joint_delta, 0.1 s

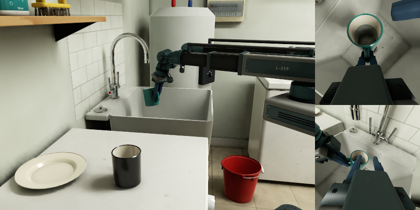R joints -25 180 200 51 -59 -68, 807 351 983, 19 82 -54, 97 -22 1, 36. L joints 21 120 116 7 -72 -20, 725 401 887, 33 1 -94, 3 -100 0, 11. Torso joints 624. Camera -421 1181 1297, 78 -54 -31, -57 -82 -1

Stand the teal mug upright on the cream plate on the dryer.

L500499499501503499489 T503
